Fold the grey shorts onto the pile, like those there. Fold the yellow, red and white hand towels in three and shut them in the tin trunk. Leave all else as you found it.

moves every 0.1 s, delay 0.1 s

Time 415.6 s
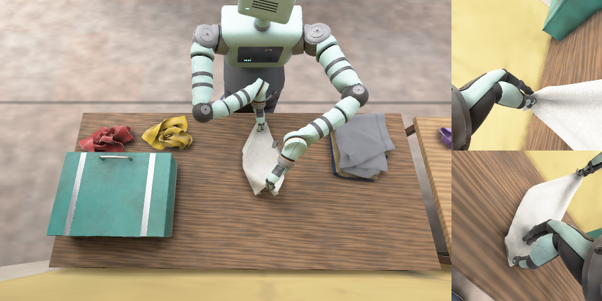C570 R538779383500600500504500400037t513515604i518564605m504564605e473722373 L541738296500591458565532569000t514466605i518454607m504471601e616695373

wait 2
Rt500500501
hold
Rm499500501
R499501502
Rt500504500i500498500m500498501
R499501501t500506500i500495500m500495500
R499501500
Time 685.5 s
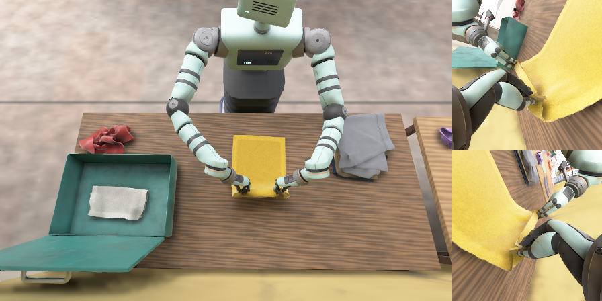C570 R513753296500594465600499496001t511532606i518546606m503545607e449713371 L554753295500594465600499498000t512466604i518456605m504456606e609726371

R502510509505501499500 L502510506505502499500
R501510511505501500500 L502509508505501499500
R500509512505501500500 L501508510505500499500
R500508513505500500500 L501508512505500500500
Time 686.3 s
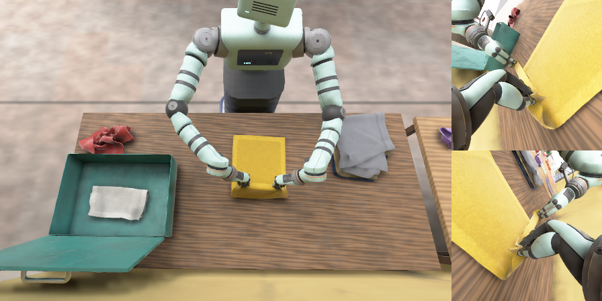C570 R514763306500598479600499494001t511532606i518546606m503545607e447718373 L555762303500598480600499495000t512466604i518457605m504456606e611730373

R500507514505500500500 L501507514505500500500
R500507514505500500500 L501508513505500500500
R500507513505500500500 L501508514506500500500
R501507513506500500500 L501507514506500500500
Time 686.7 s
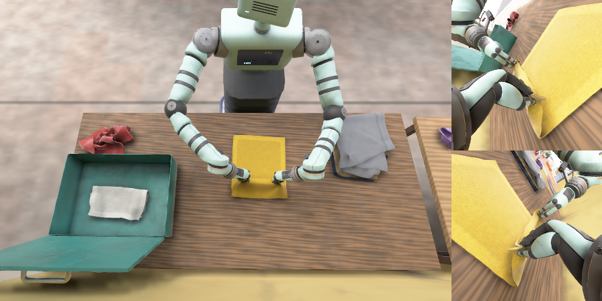C570 R514767312500599487600499493001t511532606i518546606m503545607e445719374 L555766309500599487600499495000t512466604i518457605m504456606e613733375

R501507514506500500500 L501507514505500500500
R501507515505500500500 L501506514505500500500
R500506515505500500500e499501500 L501505514506500500500
R500505515506500500500 L501505515506500500500
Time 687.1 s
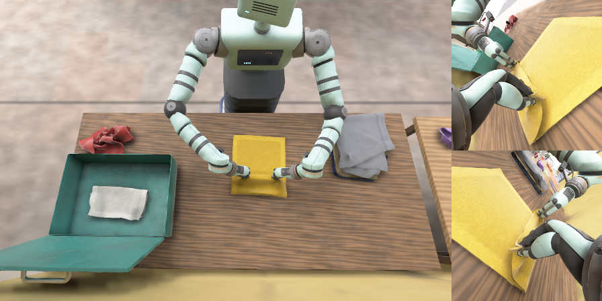C570 R514770318500600495600500494001t511532606i518546606m503545607e444720375 L556770315500600495600500495000t512467604i518457605m504456606e615735376

R501504514506500500500 L501505515506500500500
R501504514505500500500 L501504514505500500500
R501503513505500500500 L501503513505500500500
R500502511504500500500 L501502511504500500500i498520489
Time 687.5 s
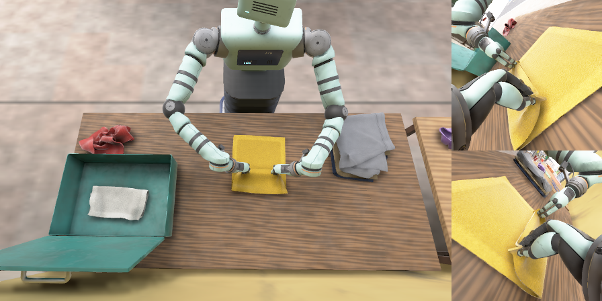C570 R515773324500600503600500493001t511532606i518546606m503545607e443721375 L556773321500600503600500495000t512467604i518457605m504456606e617737378

R500501509503500500500 L500501508503500500500t505468481
L500499505
hold
hold
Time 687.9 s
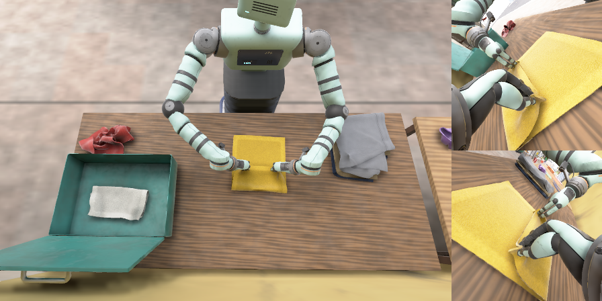C570 R515774327500600507600500494001t511532606i518546606m503545607e442721376 L556774324500600507600500495000t512467604i518457605m504456606e618737378

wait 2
Lt498499498i500493500m500491499
Lt495522501i500492501
Lt494528501i500492500m500491500
Lt495528500i500491500m500487502
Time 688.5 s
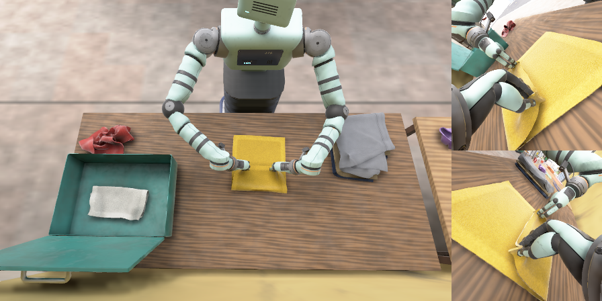C570 R515774326500600507600500494001t511532606i518546606m503545607e442721376 L556774324500600507600500495019t509481605i518450605m504448605e618737378

Lt496520499i500491500m500486502
Li500492500m500487501
Lm500487500
Li500498500m500487499
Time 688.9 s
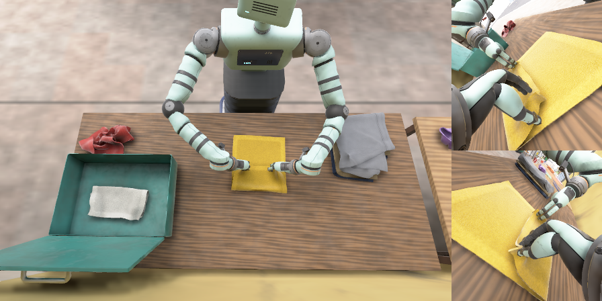C570 R515774326500600507600500494001t511532606i518546606m503545607e442721376 L556773324500600507600500495049t505500604i518441605m504434607e618737378

Lm499487499
Lm499489498
hold
Lm500496499
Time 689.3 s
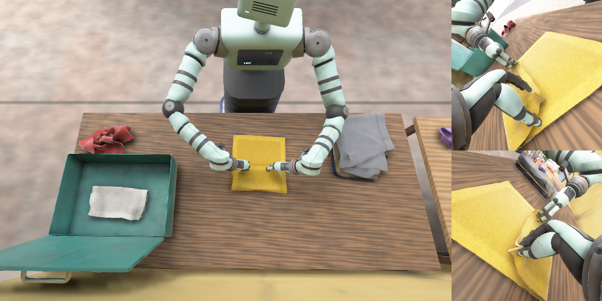C570 R515774326500600507600500494001t511532606i518546606m503545607e442721376 L556773324500600507600500495059t505501604i518440605m503419606e618737378

Rt503525488i499490495m501496496
Rt498494499i500508501m501509500
Rt496480501
Rt495477501i500508500m500510500
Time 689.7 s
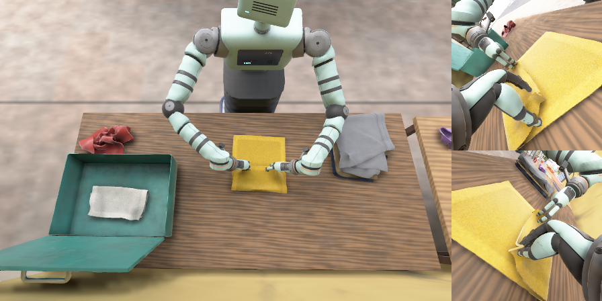C570 R515774326500600507600500494010t510528605i518551606m504551607e442721376 L556773324500600507600500495060t505501604i518440605m503417605e618737378

Rt495474499i500508500m500511500
Rt497481497i500508499m500511500
Ri500505499m500513500
Rt499493499m500513500
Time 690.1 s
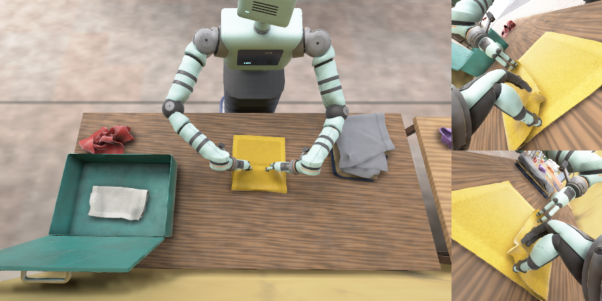C570 R515774326500600507600500493044t506504605i518558606m504563607e442721376 L556773324500600507600500495060t505501604i518440605m503417605e618737378

Rm500513500
Rm500513499
Rm500510498
hold
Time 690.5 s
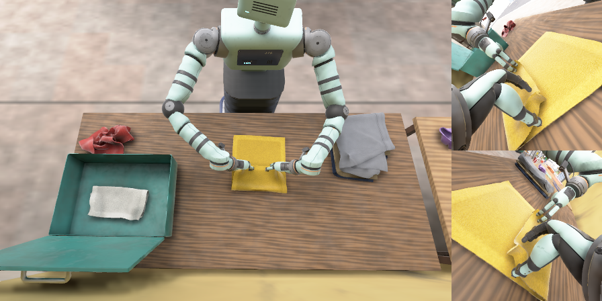C570 R515774326500600507600500493058t505499604i518560605m504578607e442721376 L556773324500600507600500495060t505501604i518440605m503417605e618737378

Rm500503499
R500497502 L500497501
R500491502 L500491502
R500485502 L500485503
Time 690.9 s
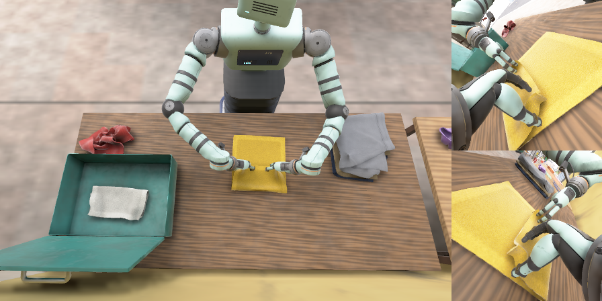C570 R515772327500600507600500494060t505499604i518560605m504583605e442721376 L556772324500600507600500495060t505501604i518440605m503417605e618736378

R500483504498500500500 L500483504498500500500
R500484506496499500500 L500484506496500500500
R499485510494499500500 L501486509494500500500
R499487513492500500500 L502487513493500500500
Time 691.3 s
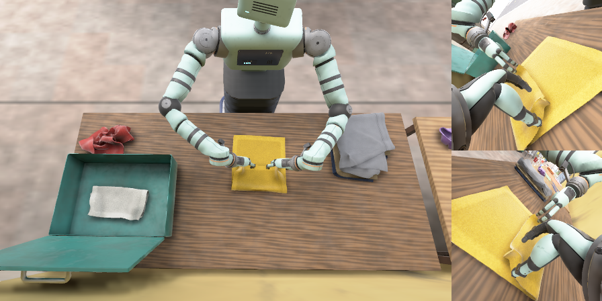C570 R515766329500600501600500494060t505499604i518560605m504583605e438717377 L556766326500600501600500495060t505501604i518440605m503417605e622735379

R499488516492500500500 L503488516492501500500
R499490517493499500500 L503490517493501500500
R500494511496500500500 L502494511496500500500
R500497504499500500500
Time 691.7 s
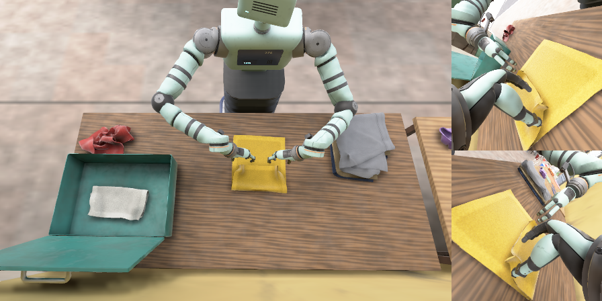C570 R515762334500600491600500494060t505499604i518560605m504583605e432715380 L558762332501600491600499494060t505501604i518440605m503417605e628736383

L500499501
hold
hold
hold
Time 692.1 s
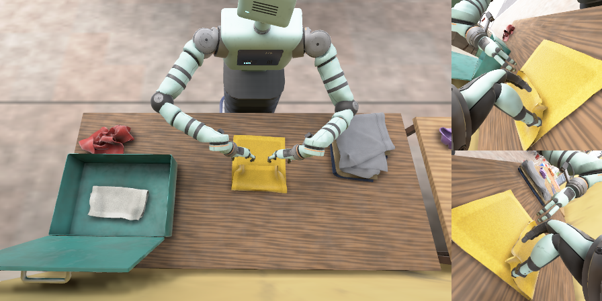C570 R514763334500600491600500495060t505499604i518560605m504583605e432715380 L557762332500600492600499494060t505501604i518440605m503417605e628736383

R500501499t508503500i500508500m500494500 L500501499t508497500i500492500m500506500
R500504495502500500500t508509500m500489500 L500504496501500501500t508492500m500512500
R500507492503500500500t506510500m500488500 L501507493502500501500t507491500m500512500
R500508491503500500500t502501500i500502500m499500500 L501509493503500500500t503500500i500498500m500501500
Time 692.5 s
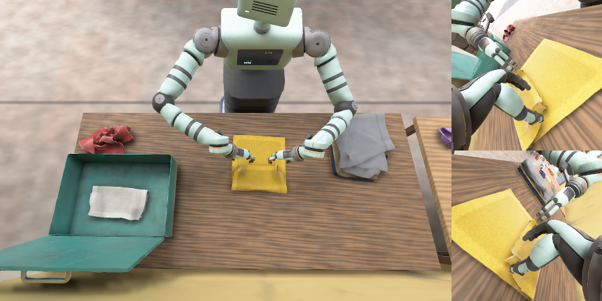C570 R514765332500600494600500495052t512506604i518567605m504573605e434716379 L558764330499600493600500494052t512495604i518433605m503427605e627737383

R499509492503500500500t501508500i500494499m500499499 L500510494503500500500t501492500i500506500m500501500
R499509494502500500500t501502500i500501500m500497500 L500509495502500500500t500497500i500499500m500502500
R500510497502501500500t500505500 L500509497502500500500t500495500i500499500m500505500
R500510498503501500500m500495500 L500510499503500500500m500505500
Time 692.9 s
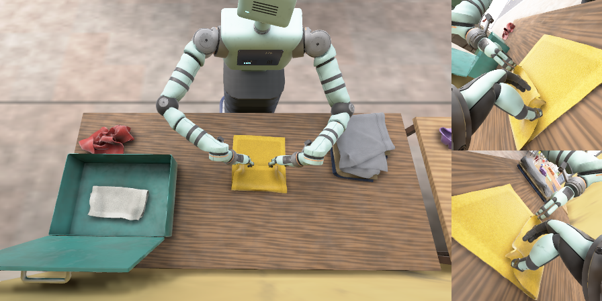C570 R514769329500600498600500494046t513510604i518566605m503571605e437719378 L558769327499600498600500494047t513490604i518434605m503429605e624738382

R500511499t500510500i500495500m500498500 L500511500t500490499i500505500m500502500
R500511500t501519497i499487498m500496499 L500511500t501480496i500512498m500505499
R500510501t500499500i500501500m500499500 L500510501t500501500i500498500m500501500
R500509502 L500509501
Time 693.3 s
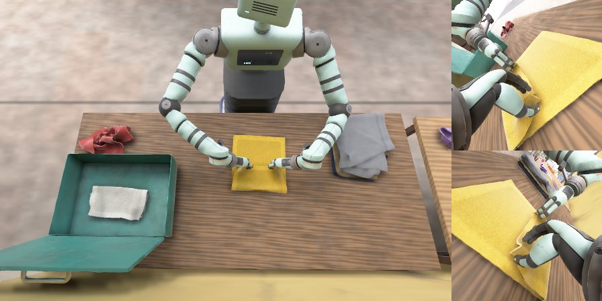C570 R514775328500600500600500494029t513522603i517559604m503567605e439723378 L558775327499600500600501494028t513478603i518440604m503433605e622740382

R500507502 L500507501i500492501
R500505501 L500505501
L500502501
hold
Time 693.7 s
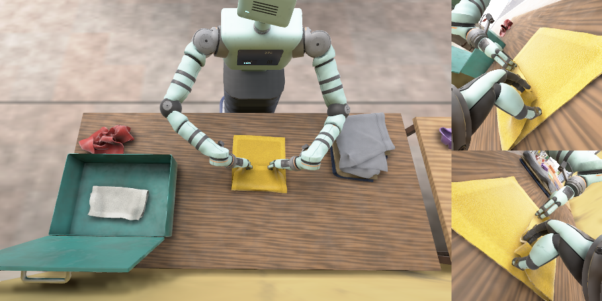C570 R514778328500600500600500494043t512512604i518567605m503568605e439724378 L558778327499600500600501494044t513489604i518433605m503432605e622741383

R500499501
hold
hold
R500498501
hold
R500498500
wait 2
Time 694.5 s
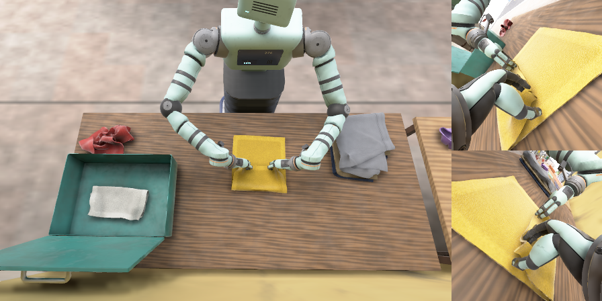C570 R514778328500600500600500494043t512512604i518568605m503568605e439724378 L558778327499600500600501494044t513489604i518433605m503432605e622741383

hold
R498498502 L503499502
R495498502 L505499502
R493499502 L507499502
R491499502e497497501 L509499502
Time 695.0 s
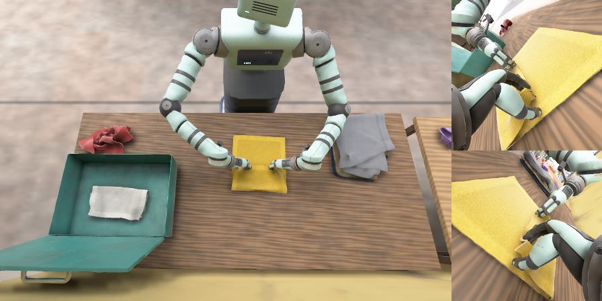C570 R512778329500600500600500494044t512512604i518568605m503568605e438724379 L560778327499600500600501494044t513489604i518432605m503432605e623741384

R490499502 L510499502
R490499502 L510499502m500501500e501502502
R490499502 L510499502500500499500e501502501
R491498501500499500500 L510498501
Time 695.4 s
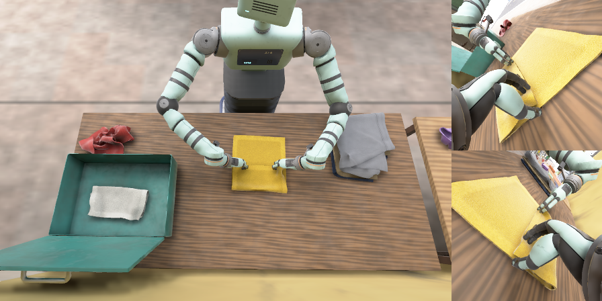C570 R508778329500600500600500494044t512512604i518568605m503568605e435723380 L564778328500600500600500494045t513489604i518432605m503432605e625742385

R490499501 L511498501
R489499502 L511499502
R489498502 L511499502
R489498502 L511498502
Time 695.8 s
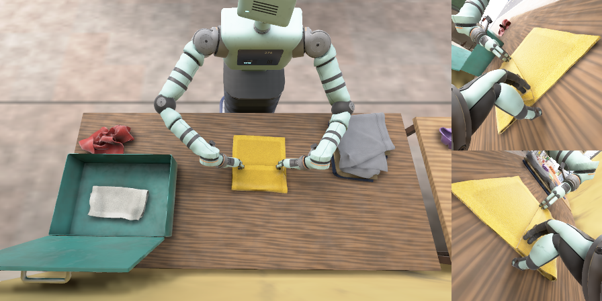C570 R504778329501600500600499495044t512512604i518568605m503568605e432723382 L569778328500600500600500494045t513489604i518432605m503432605e628741387

R491499502 L509499501m500502500
R493499501 L507499501
R495497501 L505497502
R497495502 L503495503
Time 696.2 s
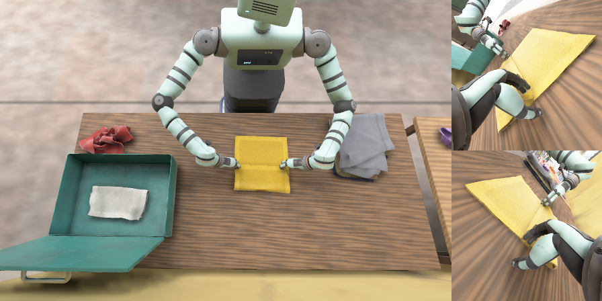C570 R500778329500600500600500495044t512512604i518568605m503568605e430723383 L572778328500600500600500494044t513489604i518432605m503432605e630741387

R498492503 L502492503
R499489503 L502490503
R500488503 L501489503m500499500
R499488503 L501488503
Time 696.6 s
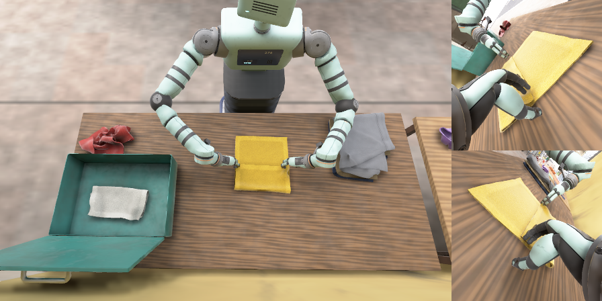C570 R500774330500600500600500495044t512512604i518568605m503568605e429721384 L573774329500600500600500494044t513489604i518432605m503433605e631739388

R499490502 L500489502
R500492502 L500491502
hold
hold
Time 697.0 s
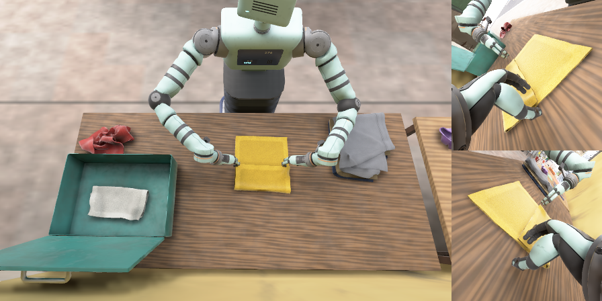C570 R499771331500600500600500495044t512512604i518568605m503568605e428719384 L573771329500600500600500494044t513489604i518432605m503432605e632738387

R500498501
hold
R501498502t500503500i500497500m500497500 L500498502t500497500i500503500m500503500
R503496508497500500500i500498500m500499500 L498496508498500500500t500496500m500502500
R506494515495500501500t501515498i500491499m500496499 L497493514495500500500t501485498i500509499m500505499
R509492521493499501500t500502500i500497500m500497500 L496491520493500500500t500499500i500501500m500501500
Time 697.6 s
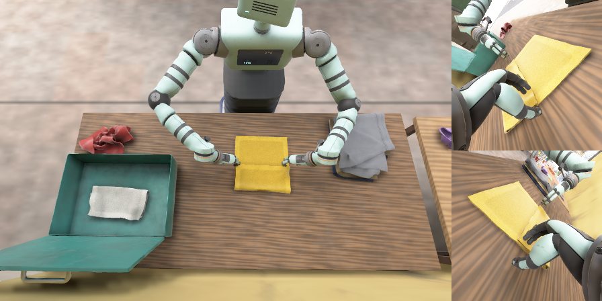C570 R500770333500600497600500495040t512514604i518566605m504566605e426718385 L572771331500600498600500494039t513486604i518435605m503434605e635738389

R512492525492499500500t501511498i500492499m500495499 L495492524492499501500t501488498i500508499m500506499
R512494526491499500500t500495501i500502501m500499501 L495494526491499501500t499504501i500498501m500501501
R512495525491499500500 L495495526491499500500
R512497525491499500500 L494497525492500500500m500498500
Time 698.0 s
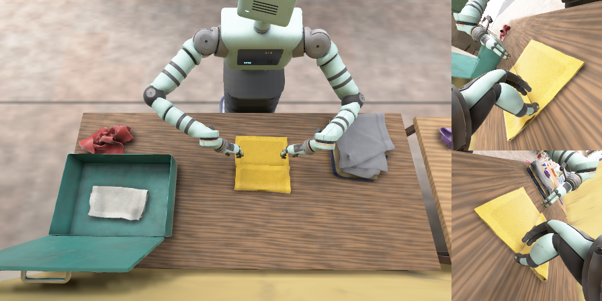C570 R505768342499599484600500496029t513520604i518561605m504563605e422717389 L570768341500599484600499496028t513480604i518439605m503438605e641741398

R512498525491499500500i500501500 L494498524492500500500i500499500e506512517
R511499525492499500500 L494499524492499500500
R511500524492499500500 L494500524492500501500t500501500
R511504524493500500500 L494503523492500501500
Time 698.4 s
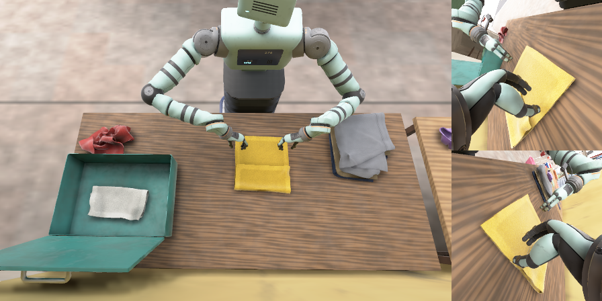C570 R511768352499596471600500497035t513516605i518563606m504564605e420719391 L568768351500596472600499497035t512484605i518437606m503437605e645746406

R511508524493500500500 L494507523493500500500
R510510522494500500500 L494510522494500500500
R509511519494500500500 L494512520495500500500
R507510515495500500500 L495510515496500500500
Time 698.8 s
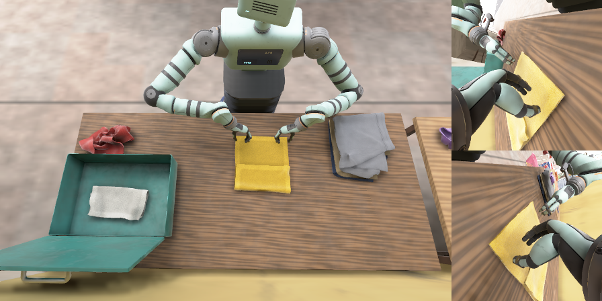C570 R515772362499592462600500497035t513516605i518563606m504564605e422727393 L565771360499592462600499497035t512484605i518437606m503436605e645751415

R505507511497500500500 L496507511497500500500
R502503506 L498503506
hold
R500499501 L500499501
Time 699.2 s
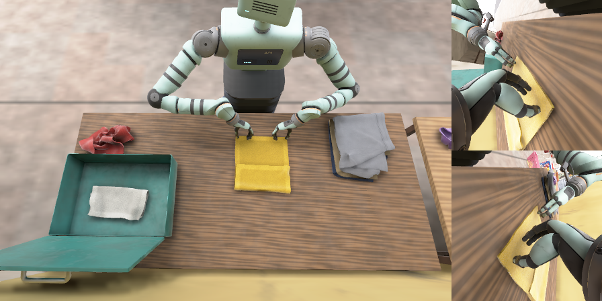C570 R517775365499591458600500497035t513516605i518563606m504564605e423731394 L564774364500591458600499497035t512484605i518437606m503436605e645754418

hold
R500499501 L500499501
R500501502499499499500 L499501501499500500500
R499503503 L499504501
R499504503 L498505501
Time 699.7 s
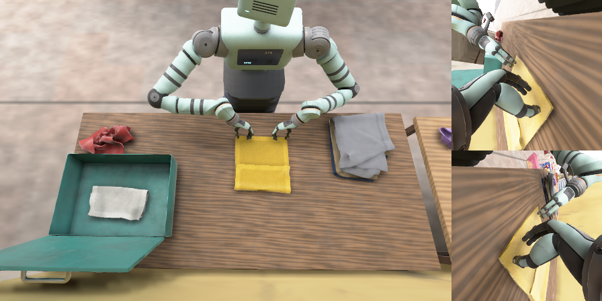C570 R517776366500590457600499498035t513516605i518563606m504564606e422732395 L564776364500591458600499497035t512484605i518437606m503436605e644755419

R499505503 L498505501
R499505502 L498505500
R499504502 L499505500e495506503
R500502502 L500502501499500499500
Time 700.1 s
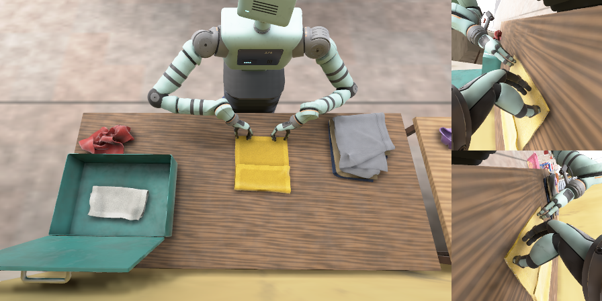C570 R517778366500590457600499498035t513516605i518563606m504564606e422733396 L563779364499591458600499497035t512484605i518437606m503436605e643757420

R500500502
L500499501
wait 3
R500499500 L500499500
R500500500 L500500500
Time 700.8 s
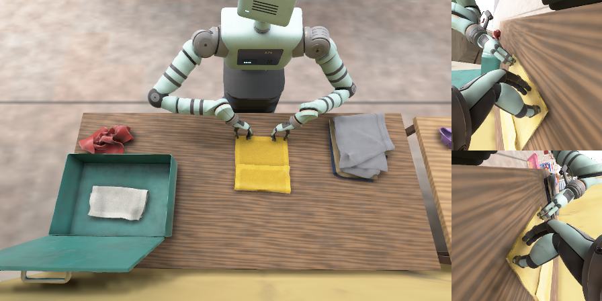C570 R517779367500590457600499498035t513516605i518563606m504564606e422734396 L563779364500590457600498497035t512484605i518437606m503436605e643757420

R500502500 L499501500
R500502499 L500501500
R500502499 L500502499i500499500
hold
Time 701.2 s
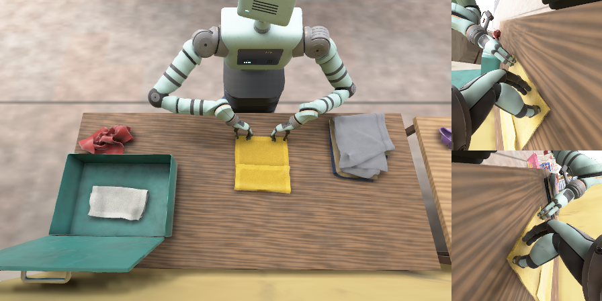C570 R517779366500590457600499498035t513515605i518563605m504564606e422734396 L563779364500590457600499497035t512484605i518438605m503436605e642757420

R499502499500500500500i500501500 Li500498500
hold
hold
hold
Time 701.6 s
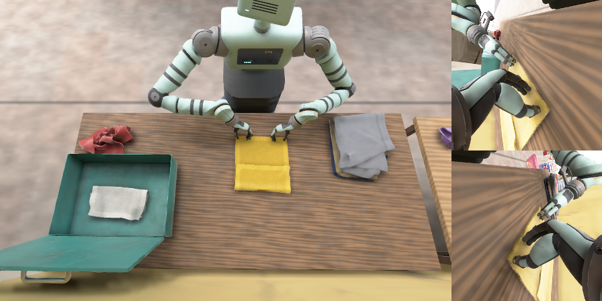C570 R517779366501590457600498498035t513515605i517563605m504564606e422734397 L563779364500590457600499497035t512484605i517438605m503436605e642757420

R500501499t500506500i500496501m500494500 Lt500494500i501503501m500504501
R501502499 L500501499
R501502499i500495500 L499502499i500504500m500505500
R501502499t500505500i501493500m500494500 L499502499t500495500i500506500m500506500
R501502499t500505500m500494500 L499502499t500495500m500506500
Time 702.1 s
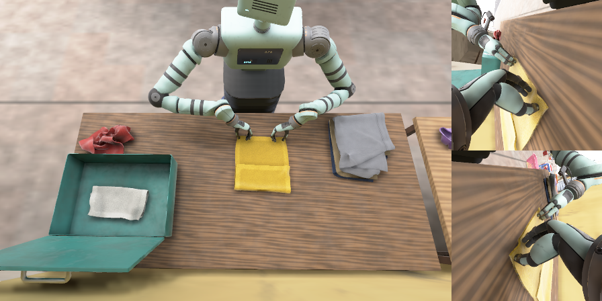C570 R518779366501590457600498498025t512521605i517559606m504557606e422735396 L562779364499590457600499497025t512479605i517441605m503442606e642758420

R501501499t500505500i501494500m500494500 Lt500495500m500506500
R501502500t500505500i500499500m500494500 L499502500t500495500i501506500m500506500
Rt500505500m500494500 Lt500495500m500506500
R501502500t500506500m500494500 L499502499t501495500i501506500m500506500
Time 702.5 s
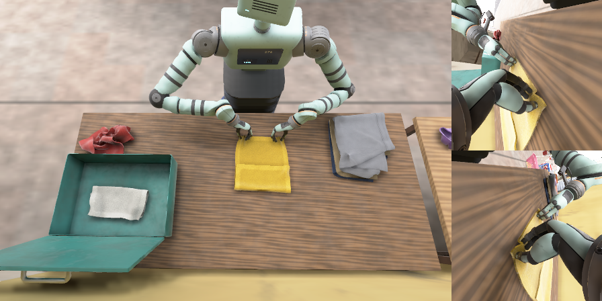C570 R518779366501590457600498498014t512526605i517557606m504550606e423735396 L561779364499590457600499497014t512473605i517444606m503449606e641758420

Rt501506500m500494500 L499502500t501494500i500501500m500506500
R502502499t501506500i501501500m500494500 L500502500t501494500m500506500
Rt501507499m500493499 L500502500t501494499m500506499
R502501499t500508499m500492499 L499501500t501494499m500507499
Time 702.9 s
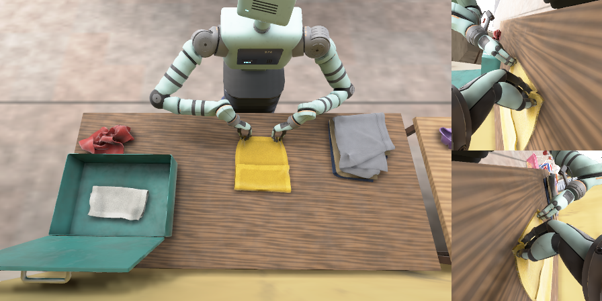C570 R519779366501590457600498498007t512530606i517554605m503545607e424735395 L561779364500590457600499497006t512469605i517446606m503455606e641758419

Rt501506499i501500500m500497498 L498501500t501494500m500507499
R501502500t502518494i500492498m501493496 Lt501490497i500505499m500504498
Rt504531485i499483494m501488493 Lt503476490i500515495m501509495
Rt506537478i499479491m501484491 Lt505464480i499523490m502515491
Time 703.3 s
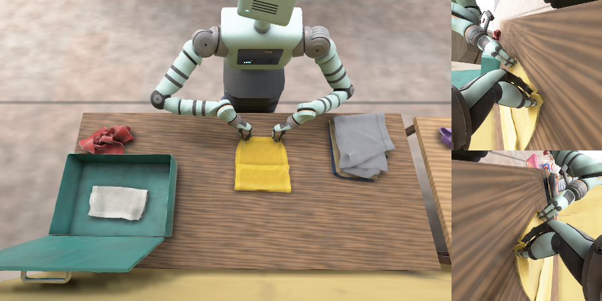C570 R520779366501590457600498498002t512533605i517550604m504545607e424736395 L561779364500590457600498497002t512467605i517451605m502455607e641758419

Rt505536479 Lt506463479i499521490m502516491
Ri500485493
L500501501
hold
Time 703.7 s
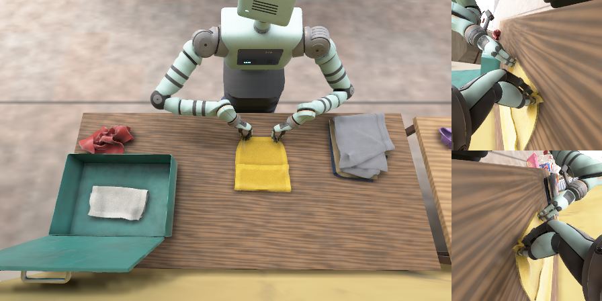C570 R519779366500590457600499498001t513533605i519547603m504546607e424736395 L560779363500590457600498497000t513465605i518452604m503455607e641758419

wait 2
R499499500 L499499500
R499496499 L499495499
R500492498 L500492498
R500488498 L500489498500501500500t505466480
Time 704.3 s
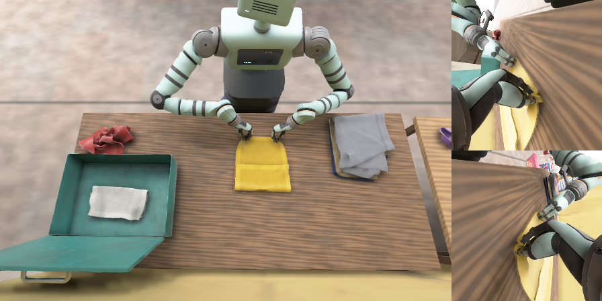C570 R519779365500590457600499498001t513533605i520547603m504546607e424734394 L560778363500590457600498497000t513465605i518452604m503455607e641757417

R500487499500501500500 L500487499
R500488499 L500488499
R500488499 L500488498501500500500
R500488498 L500488498
